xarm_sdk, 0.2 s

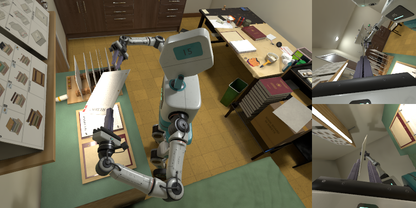R 451 -118 412, 2 100 3, -55 4 -83, 29. L 408 245 445, 13 -99 -3, -55 -5 -83, 2. Base. Camera 246 691 1151, -6 -59 -80, -99 -5 12
right.set_servo_cartesian([450.9, -118.5, 411.6, -87.7, 33.6, 0.4])
right.set_gripper_position(196)
left.set_servo_cartesian([407.7, 244.9, 445.5, -92.3, -33.7, -171.0])
left.set_gripper_position(14)
base.move(0.0, 0.0, 0.0)

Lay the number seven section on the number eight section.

right.set_servo_cartesian([450.9, -118.7, 411.7, -87.7, 33.6, 0.4])
left.set_servo_cartesian([393.4, 240.3, 462.0, -91.2, -33.5, -178.5])
left.set_gripper_position(1)
base.move(0.0, -0.1, 0.0)
